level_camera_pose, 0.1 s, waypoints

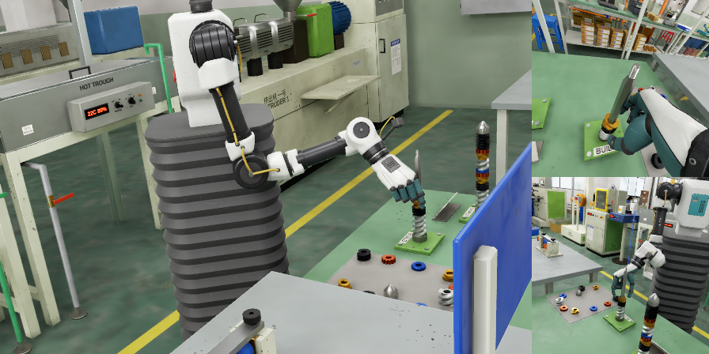R 317 603 1434, 32 94 14, 39 0 -92, 30, tips 15 16 124, 15 78 125, 6 43 73, -10 40 63, -22 40 57. Base. Camera 728, -4 33 94, 99 11 0
R579651609532594514539500408030t500500500i500500500m500500500r500500500l500500500 B500500500

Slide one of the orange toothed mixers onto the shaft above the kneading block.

R567655600532594514540500408031i500501500r500500502l501499503
